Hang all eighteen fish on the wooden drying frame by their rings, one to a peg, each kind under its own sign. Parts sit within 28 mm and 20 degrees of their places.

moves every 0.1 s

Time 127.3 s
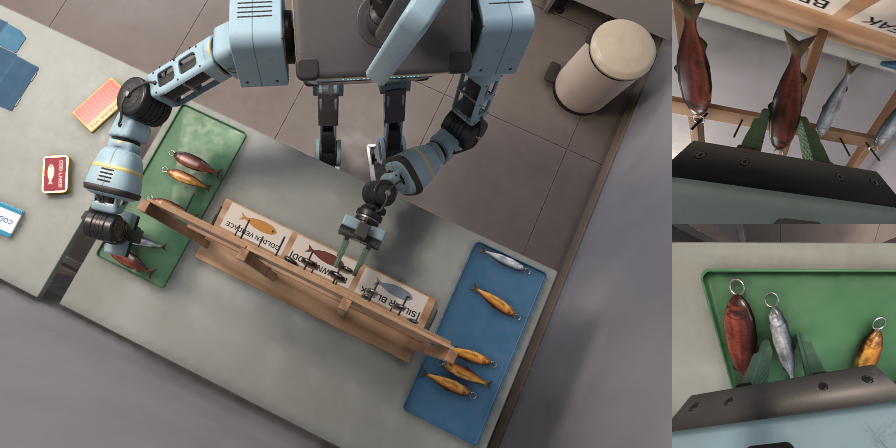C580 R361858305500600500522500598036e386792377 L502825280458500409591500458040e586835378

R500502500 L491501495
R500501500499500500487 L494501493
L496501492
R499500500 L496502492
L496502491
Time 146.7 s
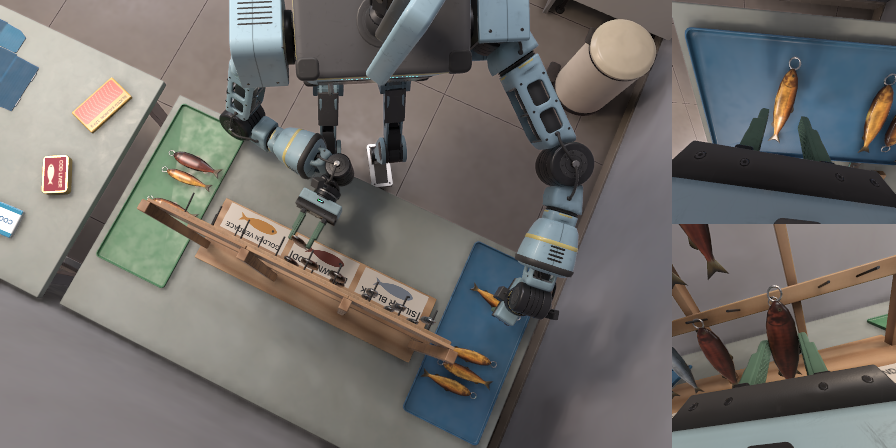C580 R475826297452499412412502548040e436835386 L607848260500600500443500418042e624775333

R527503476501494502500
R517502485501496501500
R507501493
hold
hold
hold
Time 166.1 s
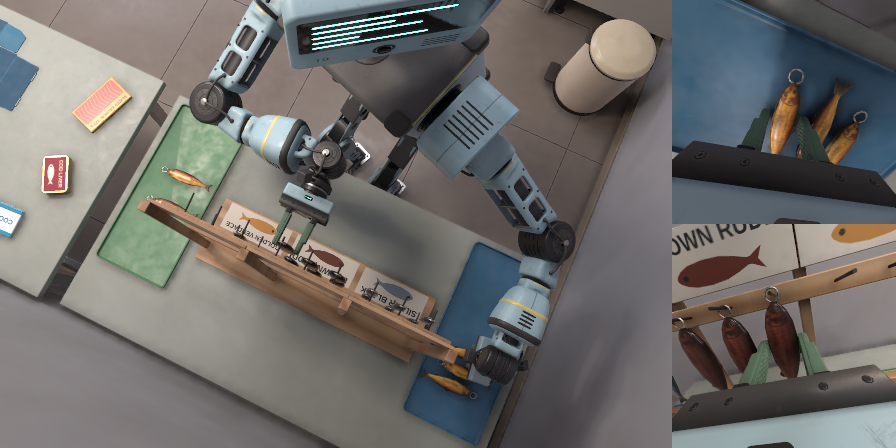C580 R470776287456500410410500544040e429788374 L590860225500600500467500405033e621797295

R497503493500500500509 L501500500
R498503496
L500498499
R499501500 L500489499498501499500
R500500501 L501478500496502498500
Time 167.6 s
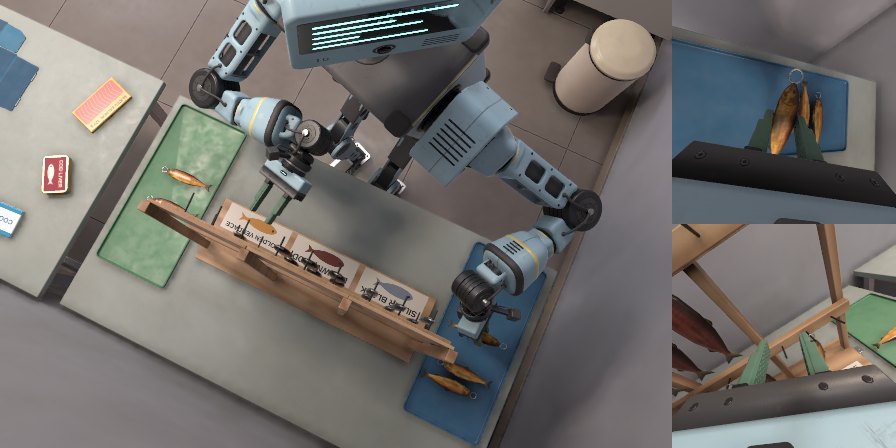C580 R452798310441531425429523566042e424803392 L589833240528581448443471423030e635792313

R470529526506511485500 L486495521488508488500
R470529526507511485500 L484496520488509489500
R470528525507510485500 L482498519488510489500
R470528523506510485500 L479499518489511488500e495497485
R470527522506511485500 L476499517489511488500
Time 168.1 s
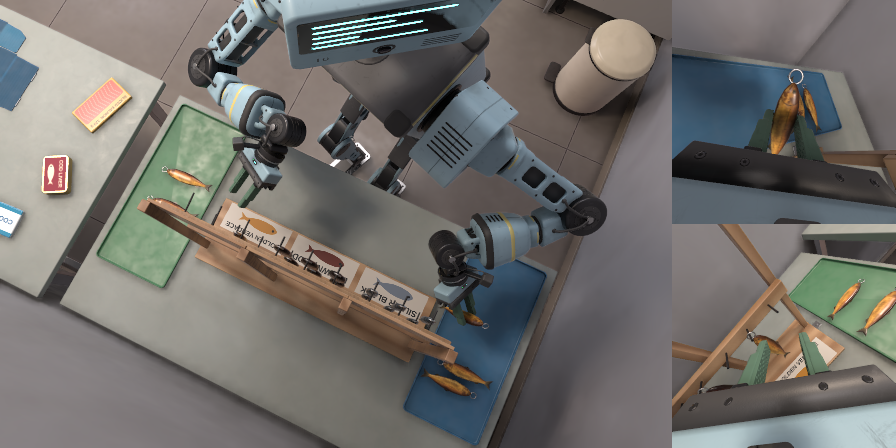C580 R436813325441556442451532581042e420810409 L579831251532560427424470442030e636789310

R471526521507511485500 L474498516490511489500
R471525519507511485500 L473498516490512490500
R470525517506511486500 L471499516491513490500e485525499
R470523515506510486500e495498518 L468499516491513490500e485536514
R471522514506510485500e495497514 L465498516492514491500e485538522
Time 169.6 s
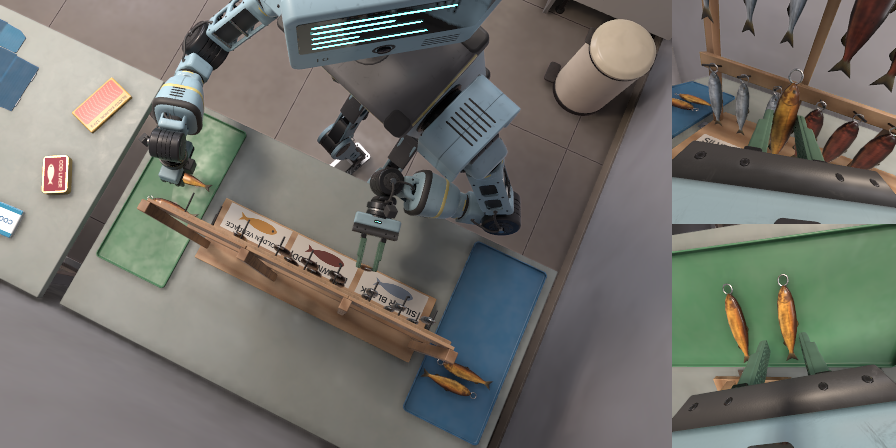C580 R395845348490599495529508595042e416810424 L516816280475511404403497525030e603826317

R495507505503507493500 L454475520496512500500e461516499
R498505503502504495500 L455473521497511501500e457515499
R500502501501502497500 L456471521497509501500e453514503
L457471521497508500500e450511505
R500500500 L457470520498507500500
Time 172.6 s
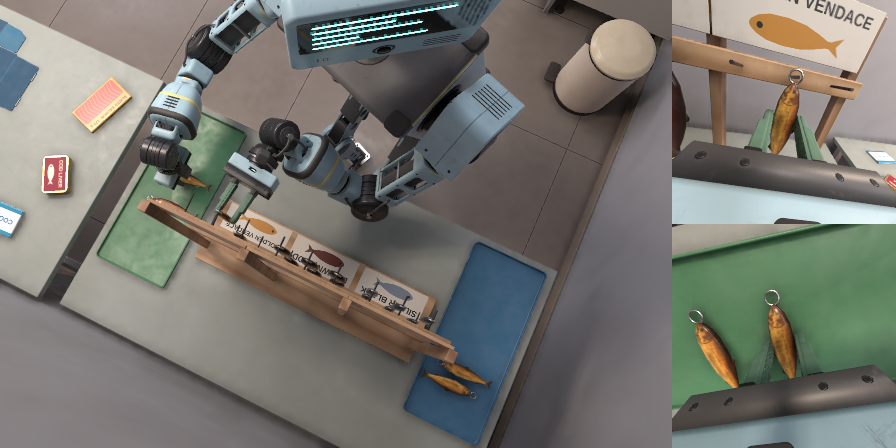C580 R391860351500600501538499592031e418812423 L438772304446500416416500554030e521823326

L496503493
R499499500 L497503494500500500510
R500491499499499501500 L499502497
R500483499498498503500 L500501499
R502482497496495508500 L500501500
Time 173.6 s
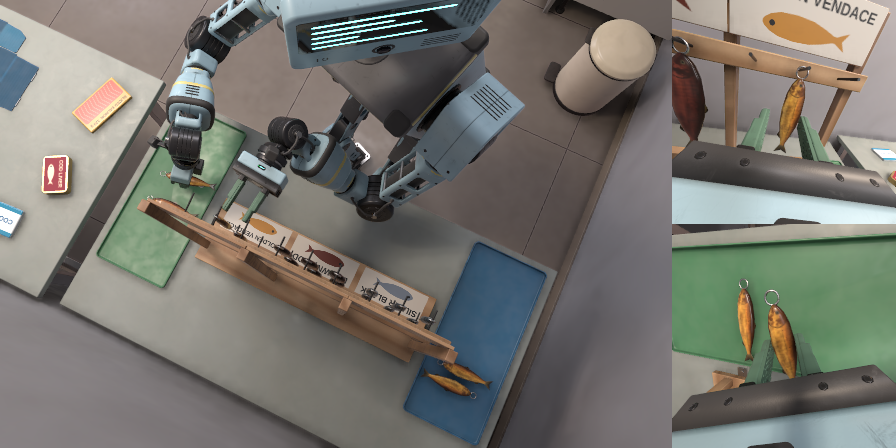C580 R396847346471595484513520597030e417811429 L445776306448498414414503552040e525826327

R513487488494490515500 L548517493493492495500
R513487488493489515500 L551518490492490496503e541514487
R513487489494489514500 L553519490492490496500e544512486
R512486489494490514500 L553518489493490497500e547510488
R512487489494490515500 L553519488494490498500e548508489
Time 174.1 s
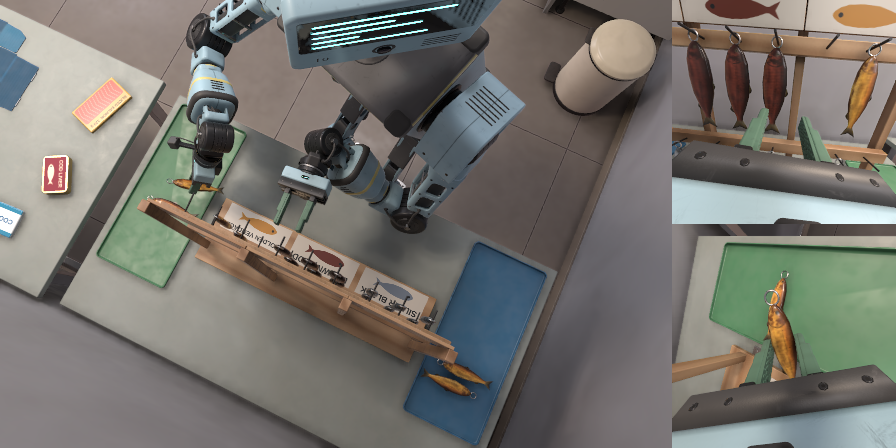C580 R402840339451581466487531594030e417812431 L474786300463490408408515535043e548833320

R511488490494489515500 L553518488494490499500
R511489490494489514500 L553518487494490500500e554504499
R511489491494489515500 L553518487495490502500e556502506
R511490492494490515500 L554518487496490503500
R510491492494490515500 L553518487497491503500e554493505
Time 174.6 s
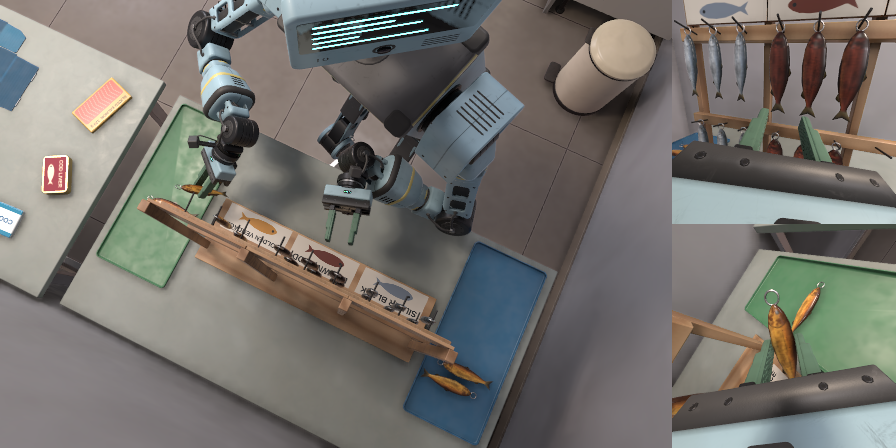C580 R409834334440560447459533585030e418813435 L502796293480481404403515517043e578834319

R510492492494489515500 L553518486498491504500e553490508
R510493492494489515500 L553518486499491505500e551488512
R510494493494490515500 L552518486500491507500e548485515
R510495493494490515500 L552519485501491508500e546483519
R510496492494489514500 L552519483502491508500e543481521
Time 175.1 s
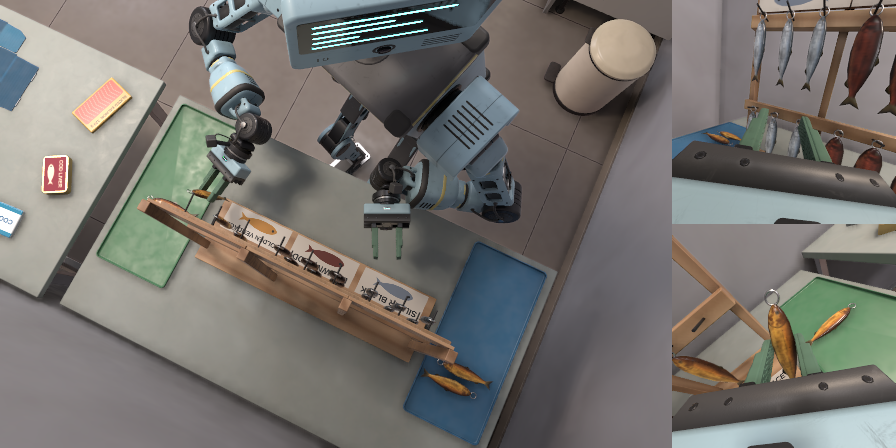C580 R413831330438538431436527572030e419813439 L528806286496480402400506503043e606827325

R510497492494489514500 L551520482503491509500e539480520
R509496491494490515500 L551520481505491510500e534479521
R510496491494490515500 L550521479507491511500e531478513
R510496491494490515500 L549521477508491512500e527478511
R509496491495490515500 L547521476510491513500e524479514
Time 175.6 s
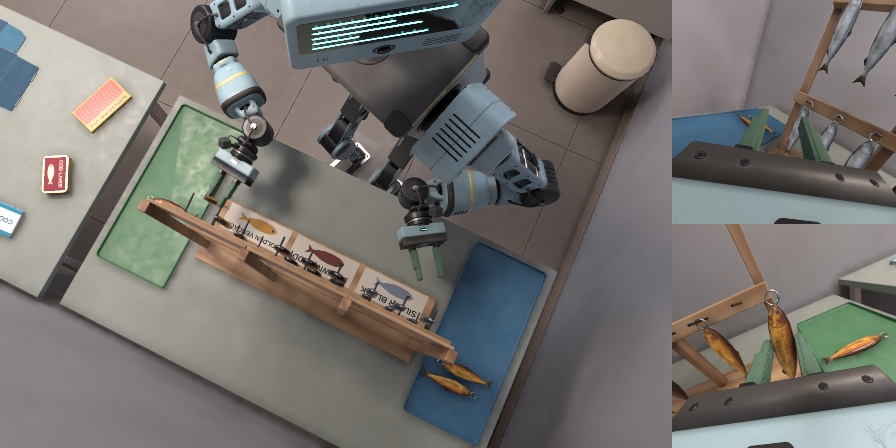C580 R419829325448511416416511553030e419814441 L558818273516493402402485485043e625814333

R508496491496491513500 L544520475511492514500
R507496493496492510500 L539520474512492514500
R505498495497494507500 L534519474513492514500
R503498496498497505500 L530518474514492513500
L526517474514493513500
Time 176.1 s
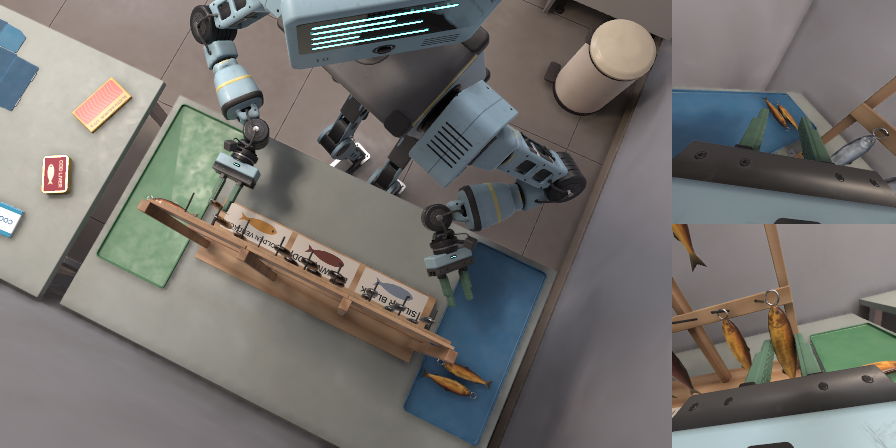C580 R422827322456500410410500544030e419814441 L576827260527518405410469469043e634804334

L522516473514493513500
L518515473515494512500
L515514473515494511500e502494486
L512513474515494511500
L509512474515494512500
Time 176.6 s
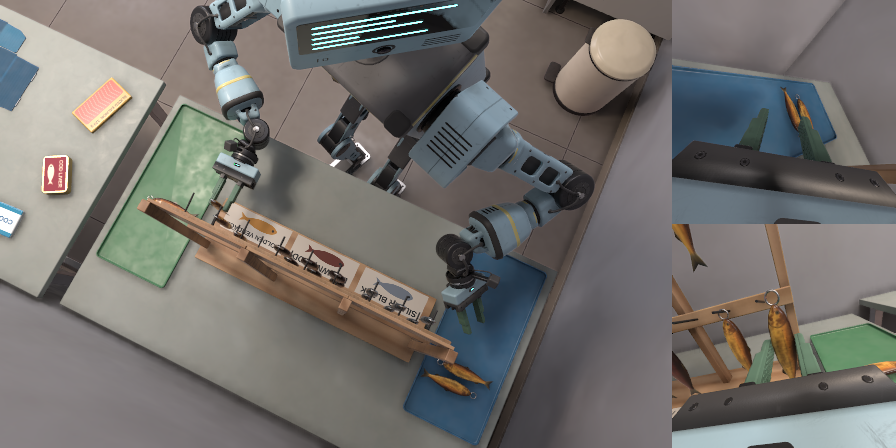C580 R422827321456500410410500544030e419814441 L586835244530552420425461447043e636800329

L506511474516495511500
L505511474516495510500
L503511474516495510500
L501510475516495511500
L499509476516495510500
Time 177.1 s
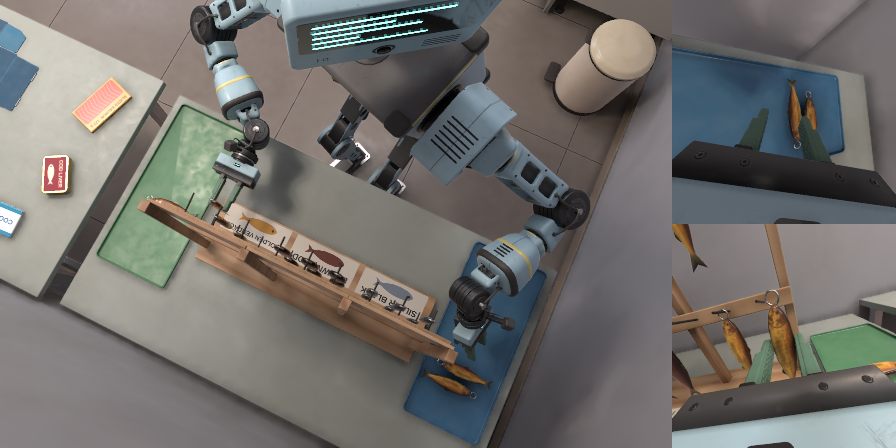C580 R422827321456500410410500544030e419814441 L588841229523578442438466429043e632800316

L498509477516495510500
L497509478517495510500
L496508480517495509500
L496507482516495509500
L496507485516496509500
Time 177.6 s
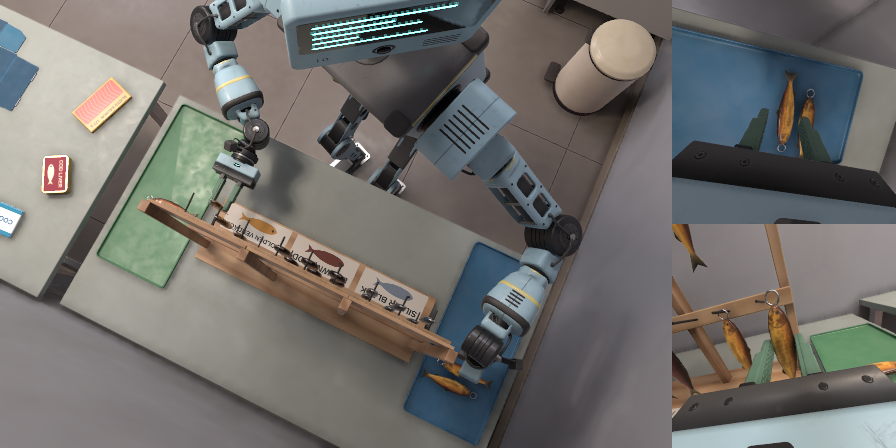C580 R422827321456500410410500544030e419814441 L586846217512595472450481415043e624796298

L496506488516496508500e485488473
L497505490516496508500
L499503494513497507500
L499503497510498505500
L499502500507498503500
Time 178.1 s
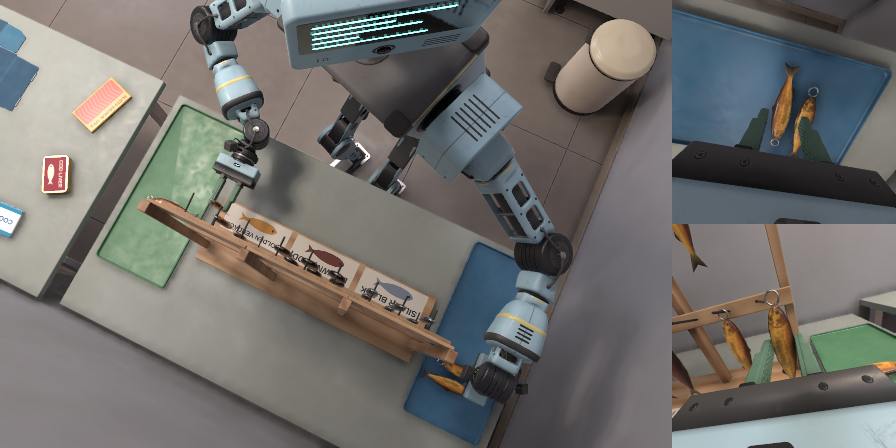C580 R422827321456500410410500544030e419814441 L585848214501600497456497410043e616792287

L500501500505498502500
hold
L500501500
hold
hold
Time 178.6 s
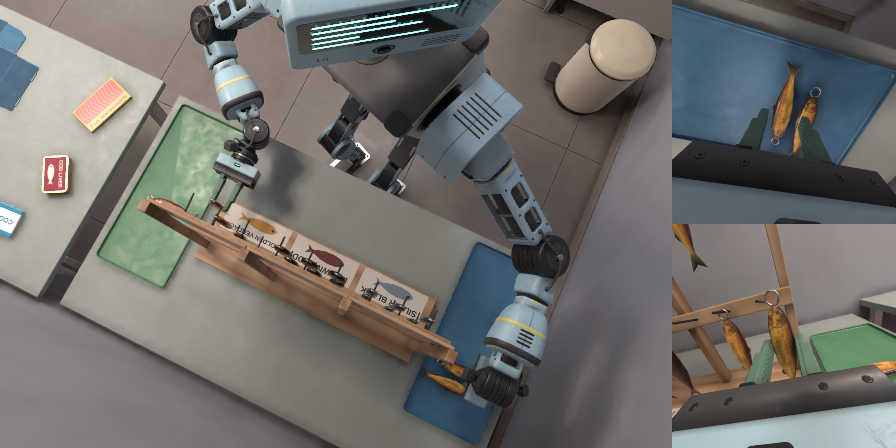C580 R422827321456500410410500544030e419814441 L585849214500600500458500409043e614792285

R506500493 L492507505500500500495
R511499485 L485514509
R509500483 L489518507
R504500485 L495517502
R500501489 L498514501
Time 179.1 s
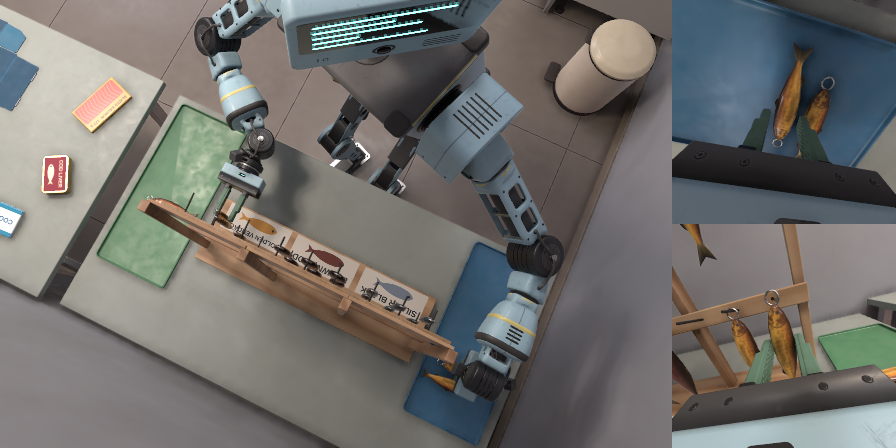C580 R426827314456499410410500544030e421816435 L580856216500600500458500409038e613796287

R497502491 L500511500
R497502492 L500509500
R496502492 L500507500
R496502491
R496502491 L500501500500500500490
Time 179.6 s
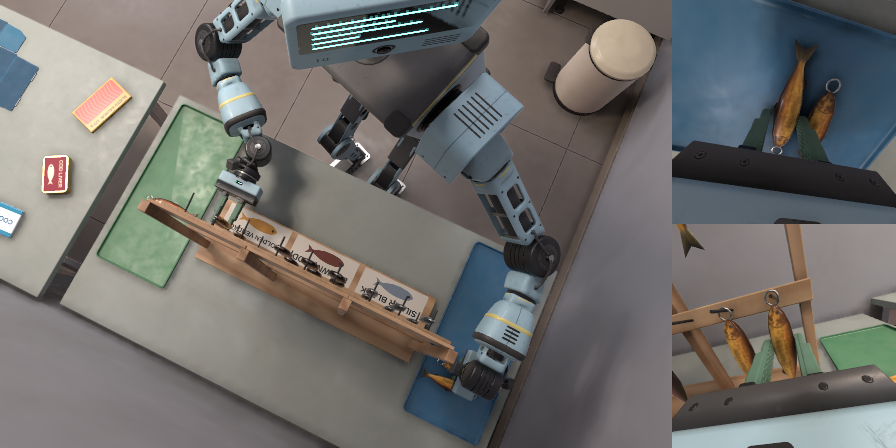C580 R424828309456499410410500544030e422817431 L580860216500600500458500409038e612797287

R496503492
R497504493500500500509 L501500499
R499502496
R499501498 L501498500
L502489504
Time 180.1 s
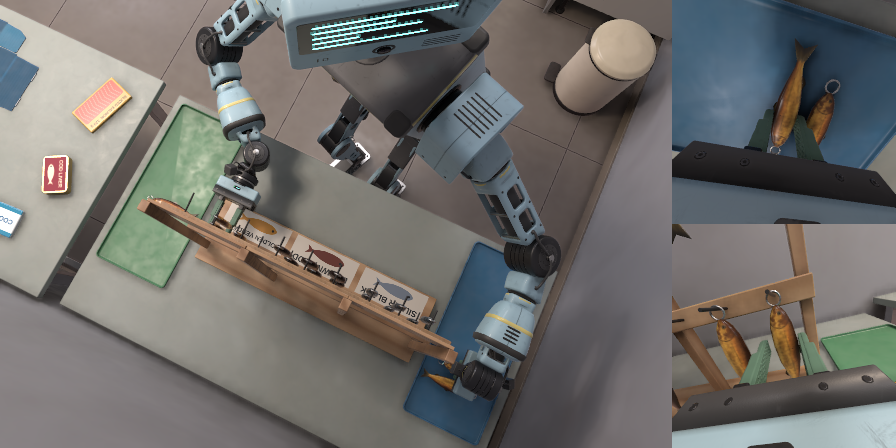C580 R422829307456499410410500544039e423817428 L581859217500600500458500409030e612797287

R501501502 L504480510501500500500
R505500509 L508480525e521498518
R507500516 L511485540501500500500e527504530
R504502516502502496500 L509488550502500501500e527507536
R498504514504506491500 L502489554503499501500
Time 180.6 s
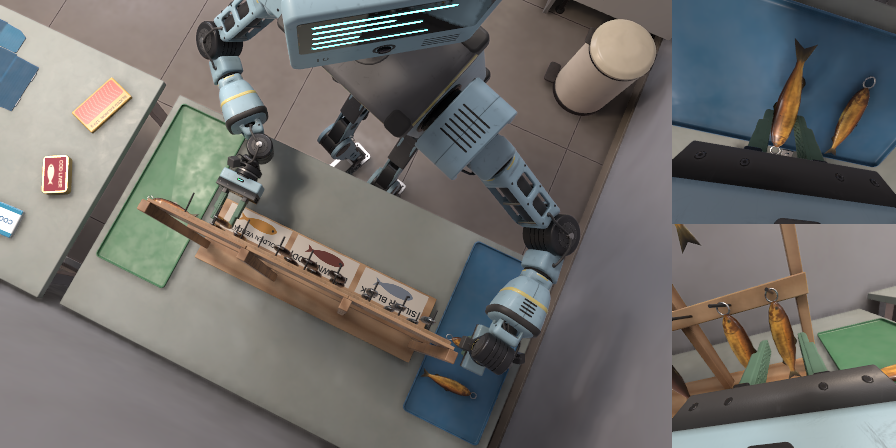C580 R424830313454503411411503546039e422817432 L585850235499600502458501409030e623797299

R492505513504508487500 L494492554504499501500e518506533
R488507514505509485503 L488494554505499501500e517499527
R485507514505509485500 L481495553505498502500e517489519
R484508513505509485500 L475496551505497502500e512492514
R483508512505510485500 L470497548505497502500e507496508
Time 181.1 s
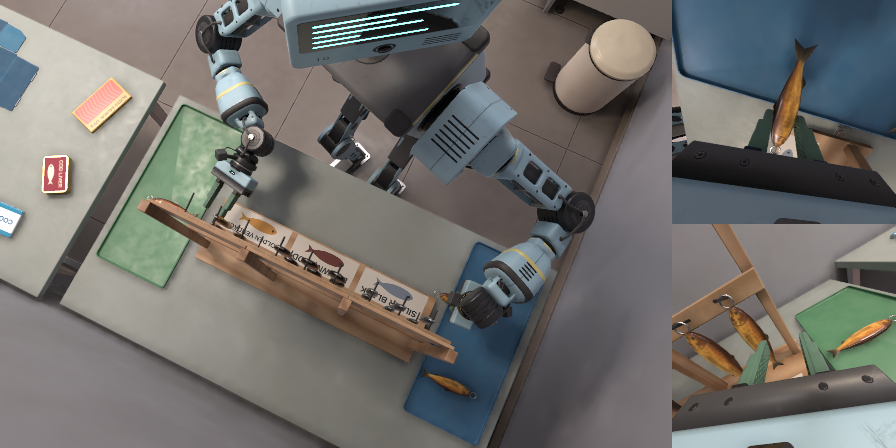C580 R417834320444525421424522561042e422816436 L575846264496599509461507408030e633796312

R482508511506510485500 L466498547506497503500e504496502
R481507509506509486500 L463498544506496503500e499499497
R481507508506509486500 L461498541505496503500
R482508507506510486500 L458497538504495504500
R482507506506510486500 L456497536504495504500
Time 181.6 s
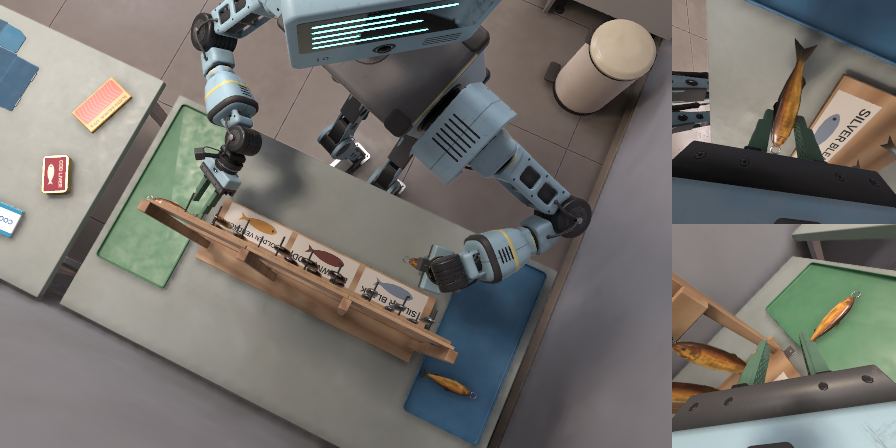C580 R408837325440546434442532575042e420814435 L557845285490598517467512406030e631797310

R482506504506509485500 L454497534504494504500e479519486
R482506503506509485500 L452497531503493505500e473524487
R483506503507510486500 L450496529502492505500e468529489
R484505502507510486500 L449495527502492505500e465526487
R484505501506510486500 L449494524501491506500e463522486
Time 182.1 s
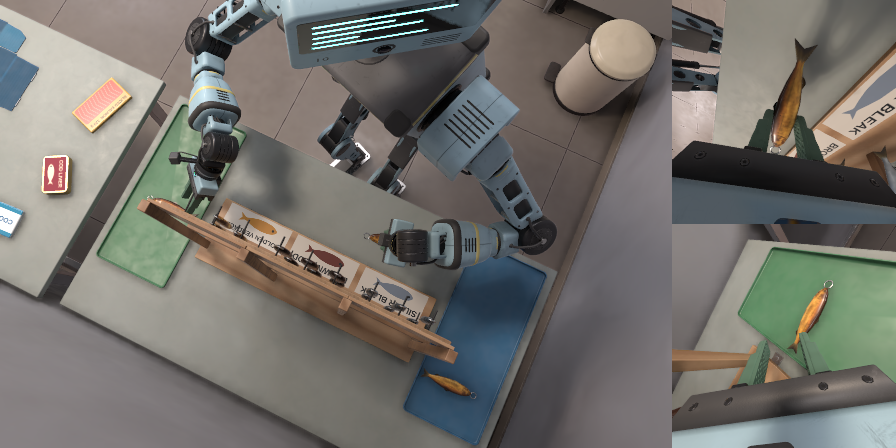C580 R398841327446569452467535588042e417812429 L531843302480596520478516404030e616809303

R485505501506510486500 L448493522500490507500
R487506501507510486500 L447492521499489507500
R487505500507510486500 L446490518498488508500e452524496
R488505500506510486500 L446488515497487509500e453519497
R489504500506510487500 L447486512496486510500e451520506
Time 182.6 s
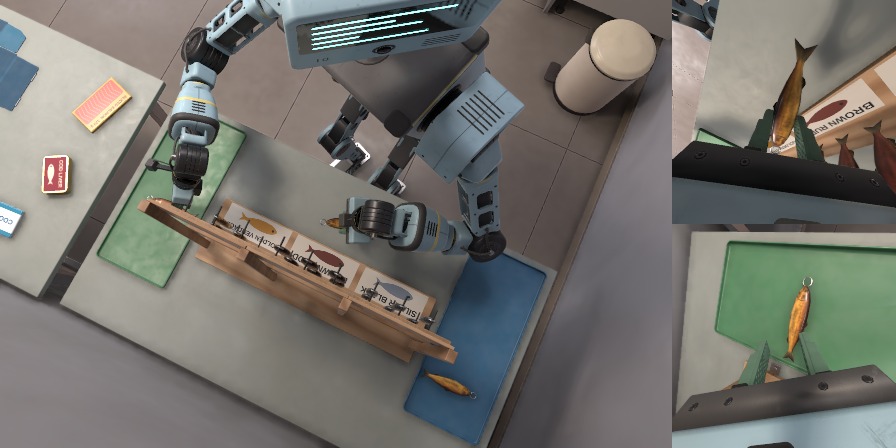C580 R390844327461588472496529596042e416809419 L499837313461592510500511401030e591823301

R490504501506510487500 L451483509495485511500e454519512
R491505501506511487500 L457482506494485511500e458515513
R492505501507511487500 L463481503493486511500
R493504501507510486500 L467480500492486511500
R494504501506510487500 L472479497491486511500
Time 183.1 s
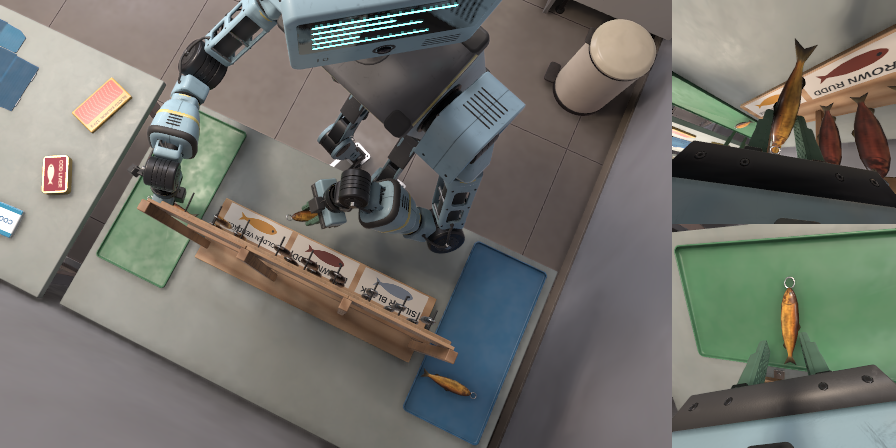C580 R386846328481598489522515596042e416805408 L478826316444581486526501403030e568830307

R495504502506511488500 L477478496491487512500
R497504502505510489500 L481477495491487512500e481504512
R498503501504508490500 L484476493491487512500e481505514
R499502501504506493500 L487476492490488511500e484503510
R500502501503504495500 L490475491490488511500e486500505
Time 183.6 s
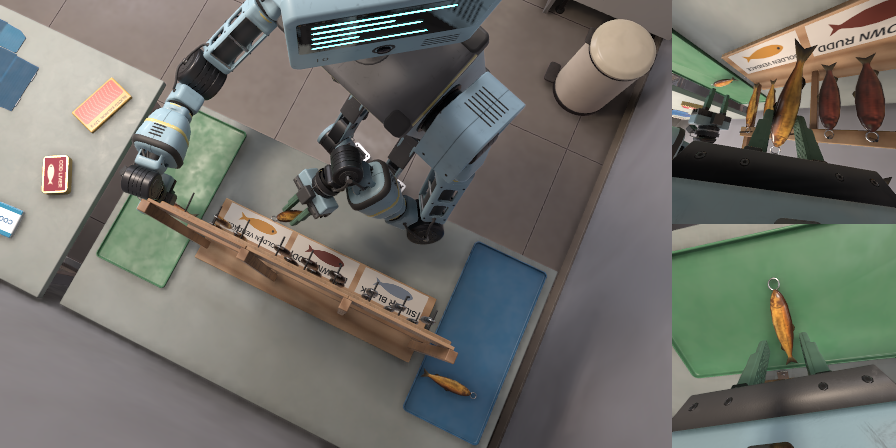C580 R385848329498600499537502593042e417800399 L469814313435565461547494412030e557832313

L493473490490488512500e489499502
L496473490490489512500e491499500
L499472490490489512500e491498499
L501470489490489513500e492498499
L503469488489489513500e494502508
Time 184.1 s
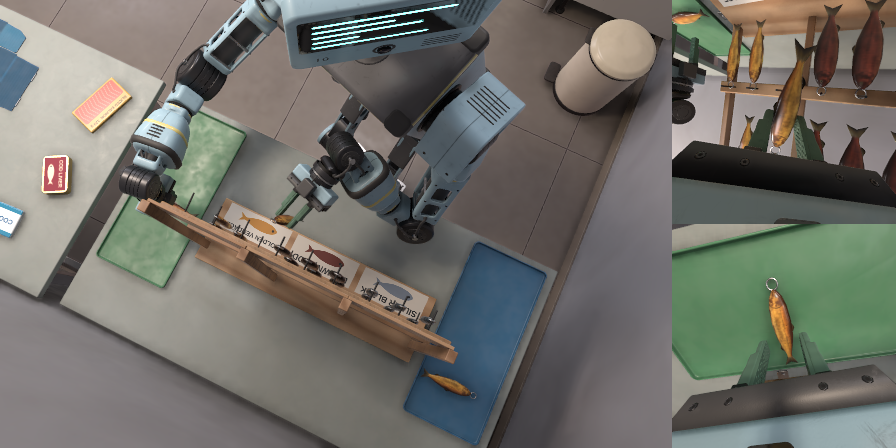C580 R385848329500600500539500592042e417799399 L467797307434537435568493427030e551831313

L506468488489489513500e495504511
L508467488489490512500
L509465487489490512500
L509465487490491512500
L507466489491492512500
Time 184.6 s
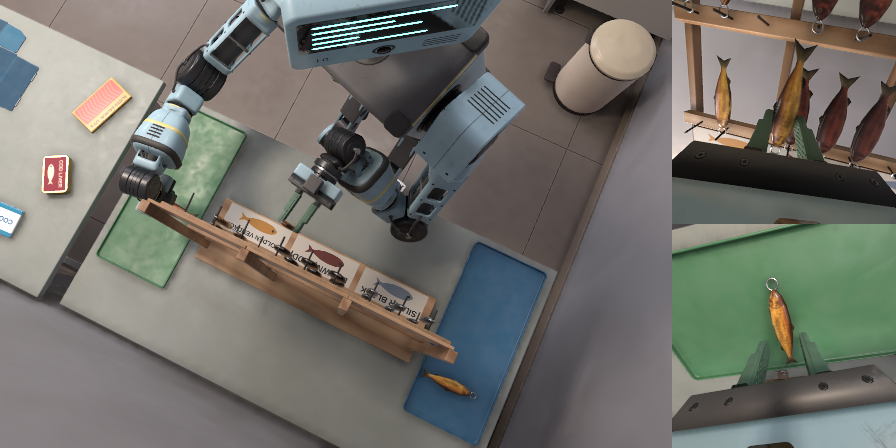C580 R385848329500600500539500592042e417800399 L472778300442508419581497442030e547831314

L500472492493494508500e486493493
L494480496496496505500e484492494
L494490498e490495497
Le497499500
L500500500499500500500
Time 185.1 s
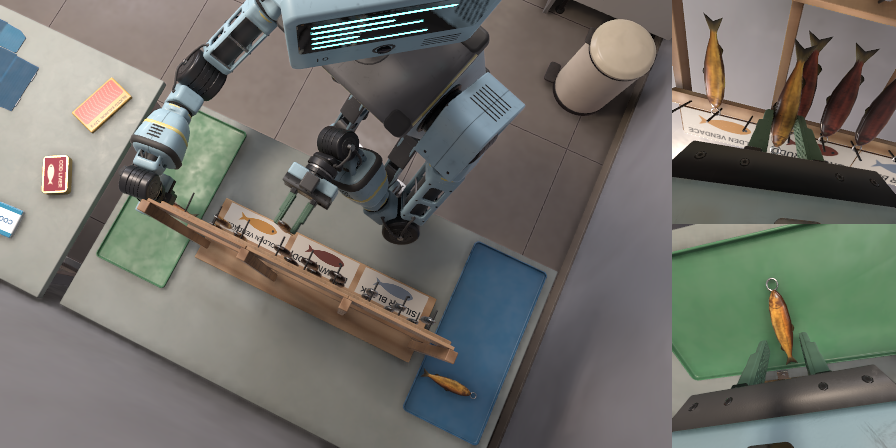C580 R385848329500600500539500592042e417799399 L471771298446500416584500446030e541828312

hold
hold
R494508502 L490500504
R489516503 L481499508
R491519503 L478499508
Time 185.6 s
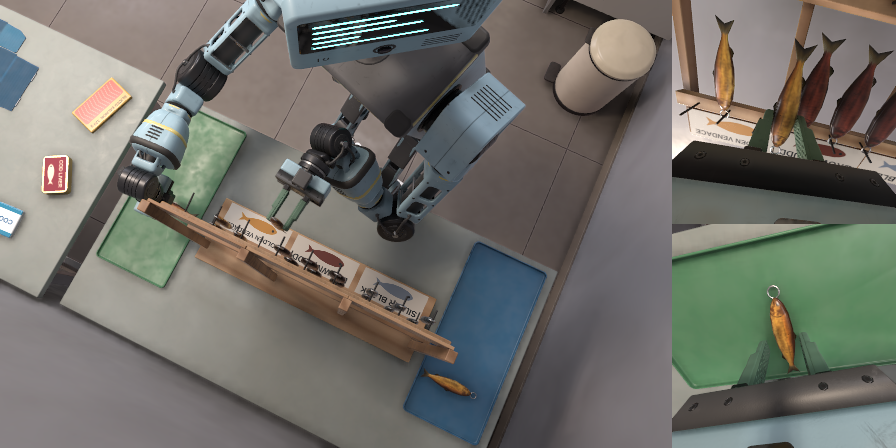C580 R382853330500600500539500592042e417799398 L465771301446500416584500446030e538828314

R496516501 L479499507
R500513500 L481500505
R500510500 L483500503e488495501
R500508500 L486501500
R500506500 L489501497
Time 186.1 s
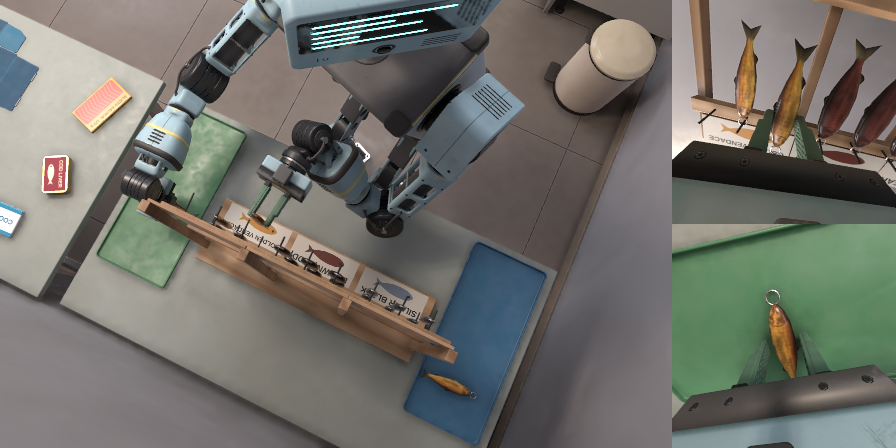C580 R381859330500600500539500592042e418801397 L456771302446500416584500446030e531826316

R500503500 L493501494
R500501500500501500486 L495501493
L496501492
R499500500500500500500 L496502492
L496502491
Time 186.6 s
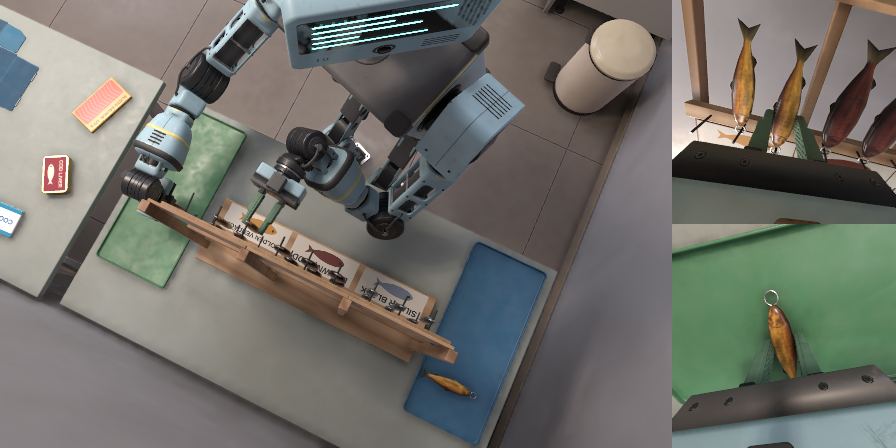C580 R381859330500600500540500592030e418801397 L453772298446500416584500446030e531825315

R499498500 L496502491
R500490500500499501500 L497503492
R500481500499497503500 L497504494500500500510
R502477500497494508500 L498503497
R504477500495491512500
